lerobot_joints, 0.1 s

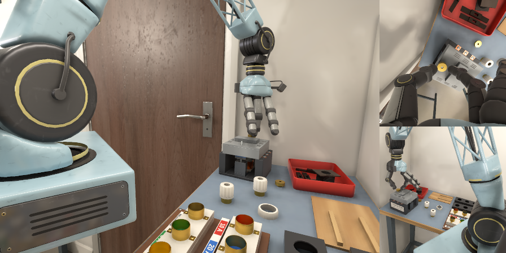R joints -26 24 -22 111 10 48 124, 642 77 140, -2 -3 -100, -58 -82 3, 24, tips 0 -25 176, 30 124 157, 0 23 178, -30 124 157. Torso joints 479. Camera 88 -397 264, 53 83 -17, 84 -54 0
{"j1.pos": -25.9, "j2.pos": 23.8, "j3.pos": -21.8, "j4.pos": 111.4, "j5.pos": 9.8, "j6.pos": 48.0, "j7.pos": 124.4, "grip.pos": 16, "thumb_x.pos": 0.0, "thumb_y.pos": -24.9, "thumb_z.pos": 176.1, "index_x.pos": 30.3, "index_y.pos": 124.4, "index_z.pos": 157.1, "middle_x.pos": 0.0, "middle_y.pos": 22.8, "middle_z.pos": 178.2, "ring_x.pos": -30.3, "ring_y.pos": 124.2, "ring_z.pos": 157.2, "t1.pos": 479.2}

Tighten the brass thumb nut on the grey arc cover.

{"j1.pos": -22.7, "j2.pos": 22.9, "j3.pos": -17.5, "j4.pos": 111.6, "j5.pos": 6.8, "j6.pos": 47.3, "j7.pos": 107.0, "grip.pos": 16, "thumb_x.pos": 0.0, "thumb_y.pos": -25.3, "thumb_z.pos": 176.0, "index_x.pos": 30.3, "index_y.pos": 124.1, "index_z.pos": 157.6, "middle_x.pos": 0.0, "middle_y.pos": 22.8, "middle_z.pos": 178.1, "ring_x.pos": -30.3, "ring_y.pos": 123.8, "ring_z.pos": 157.7, "t1.pos": 479.2}
